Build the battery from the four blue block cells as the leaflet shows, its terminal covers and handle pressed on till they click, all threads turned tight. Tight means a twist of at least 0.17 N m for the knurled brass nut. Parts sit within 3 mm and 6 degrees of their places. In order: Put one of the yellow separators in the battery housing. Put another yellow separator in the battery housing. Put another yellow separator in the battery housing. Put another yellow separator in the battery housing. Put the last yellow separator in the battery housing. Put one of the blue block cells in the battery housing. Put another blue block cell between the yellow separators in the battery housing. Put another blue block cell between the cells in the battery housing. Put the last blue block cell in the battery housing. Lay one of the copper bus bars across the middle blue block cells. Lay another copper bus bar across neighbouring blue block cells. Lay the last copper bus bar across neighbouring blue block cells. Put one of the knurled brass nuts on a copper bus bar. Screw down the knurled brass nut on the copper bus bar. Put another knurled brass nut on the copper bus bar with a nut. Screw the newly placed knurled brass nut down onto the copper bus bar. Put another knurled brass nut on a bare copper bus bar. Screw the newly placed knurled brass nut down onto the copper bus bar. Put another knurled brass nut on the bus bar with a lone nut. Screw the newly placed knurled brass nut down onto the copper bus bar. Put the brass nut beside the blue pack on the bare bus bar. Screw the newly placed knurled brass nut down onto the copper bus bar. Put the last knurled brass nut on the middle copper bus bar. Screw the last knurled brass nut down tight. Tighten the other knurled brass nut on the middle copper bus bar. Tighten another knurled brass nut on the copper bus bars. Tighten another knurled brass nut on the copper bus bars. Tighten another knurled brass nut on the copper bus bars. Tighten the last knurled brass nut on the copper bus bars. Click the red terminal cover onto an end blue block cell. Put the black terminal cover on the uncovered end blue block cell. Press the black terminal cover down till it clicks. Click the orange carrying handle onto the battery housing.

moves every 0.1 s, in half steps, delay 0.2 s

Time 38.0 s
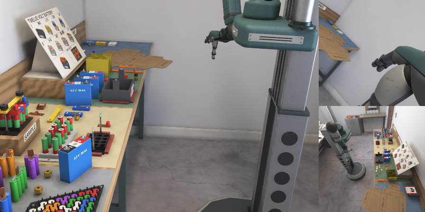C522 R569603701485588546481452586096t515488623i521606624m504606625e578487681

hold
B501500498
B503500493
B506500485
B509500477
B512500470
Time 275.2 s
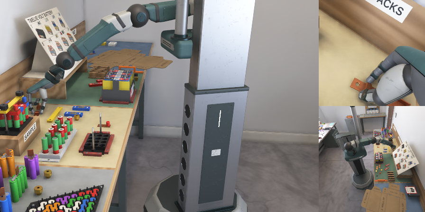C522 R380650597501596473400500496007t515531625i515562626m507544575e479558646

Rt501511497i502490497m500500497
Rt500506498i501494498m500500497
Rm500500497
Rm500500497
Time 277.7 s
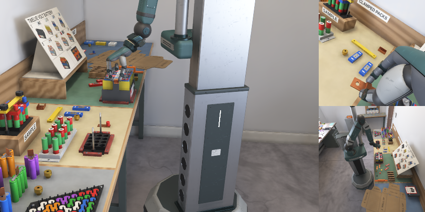C522 R461620622502596473401499488006t516532624i516561625m507545563e509487654

R527492509t501512497i502487496
Rt501507498i501492497
Rt501506499i501494498
hold
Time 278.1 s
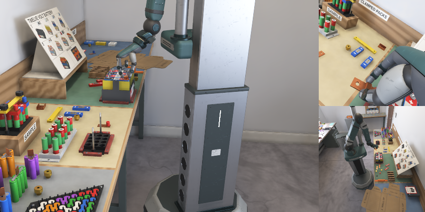C522 R469617625503596473401500487006t516532624i516561625m507545563e515482656

R500500500m500500501
Rt500507498 B500500502
B500500509
B500500519
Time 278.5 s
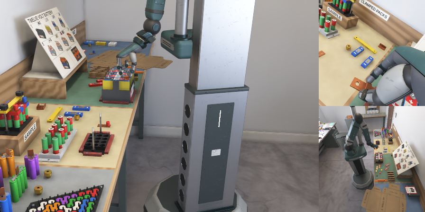C522 R469617625503596473401500487007t516531625i516561625m507545563e515482656

B500500530
B500500539
R501500499 B500500547
B500500555
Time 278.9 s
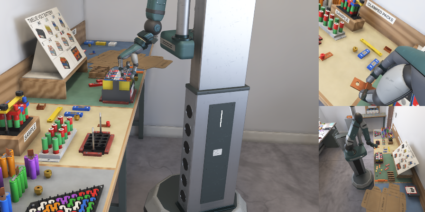C522 R472617619505596473402500481007t515531624i516562625m507545563e515482654

B500500563
R500500500501498501500 B500500569
B500500574
R501498499 B500500579
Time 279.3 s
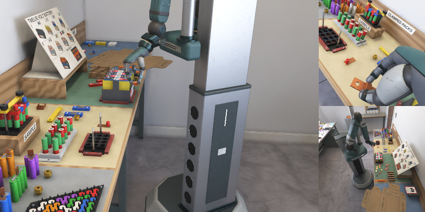C522 R481617604509596474406500465007t515531624i516562625m507545563e517482646

R501498499 B500500582
B500500584
B500500584
B500500582
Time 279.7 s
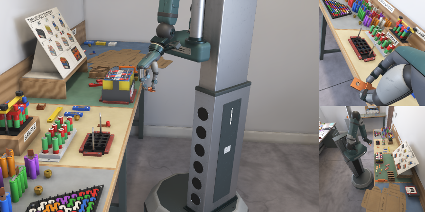C522 R497617587515596478418500443007t515531624i516562625m507545563e523482637

B500500580
B500500578
B500500574
B500500568
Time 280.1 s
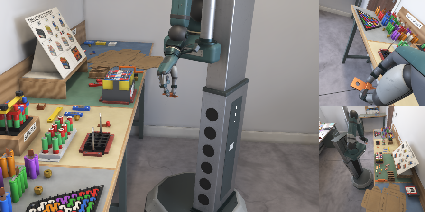C522 R517617573520596482433500426007t515531624i516562625m507545563e530482628

B500500561
B500500553
R499500501 B500500545
B500500536
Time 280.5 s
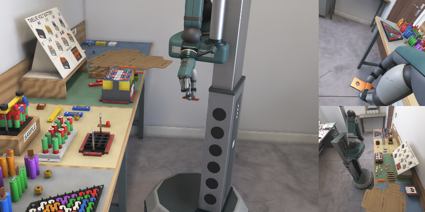C522 R535617566523596486449500414007t515531624i516562625m507545563e538482622

B500500527
R500500500499502499500 B500500517
R499500501 B499500507
B493500501
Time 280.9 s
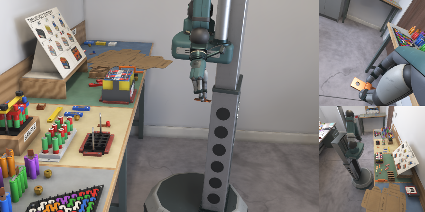C522 R545617564524596488457499410007t515531624i516562625m507545563e543482620

R500498500 B485500499
B482500499
B488500499
B496500496
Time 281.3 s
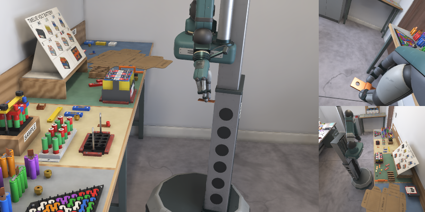C522 R549617563525596488457499410007t515531624i516562625m507545563e546482618

B501500489
B501500481
B501500473
R500500500 B500500465
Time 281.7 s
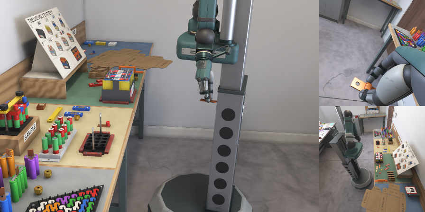C522 R548617563524596487455499410007t515531624i516562625m507545563e548482618

B500500457
B500500450
B500500444
B500500439
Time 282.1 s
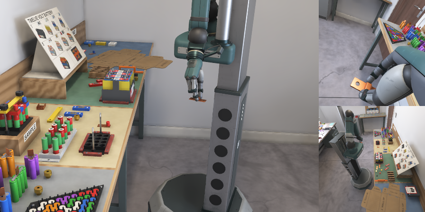C522 R538617566523596485446499416007t515531624i516562625m507545563e544482620

B500500433
R499500501 B500500428
B500500424
B500500420
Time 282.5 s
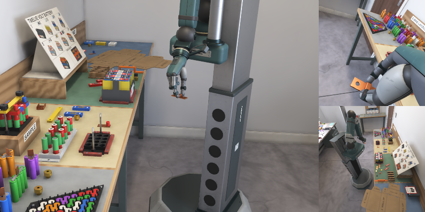C522 R521617573519596481431499427007t515531624i516562625m507545563e537482625

B500500417
Rt501507498 B500500415
R499498501500500500500 B500500414
B500500413
